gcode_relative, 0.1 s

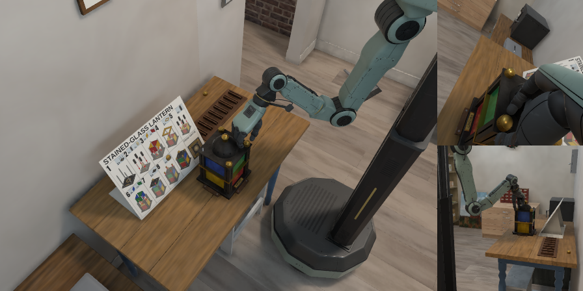R 372 352 219, 1 0 -100, 28 96 1, 20, tips 19 29 148, 20 83 150, 8 53 90, -13 49 80. Base. Camera -16 1113 1285, 34 -51 -79, -82 -57 1

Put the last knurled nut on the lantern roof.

G91 G1 X0.7 Y-0.8 Z7.0 A0.0 B0.0 C-1.0 S22.9
